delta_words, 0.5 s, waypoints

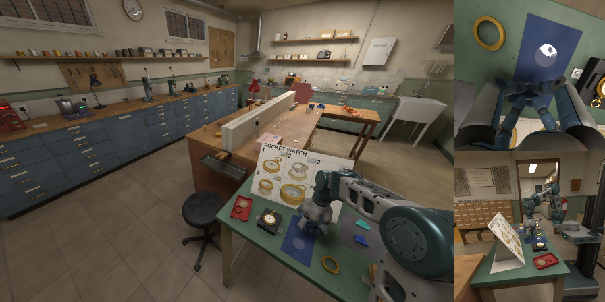R 349 614 384, 0 100 0, -43 0 90, 22, tips 0 -21 156, 20 0 155, 0 20 156, -21 0 155. Base. Camera 658, 0 52 85, 100 0 0

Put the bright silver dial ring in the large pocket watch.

R left 80 up 46 away 18 close 15t500506497i489500495m500488495r511500495
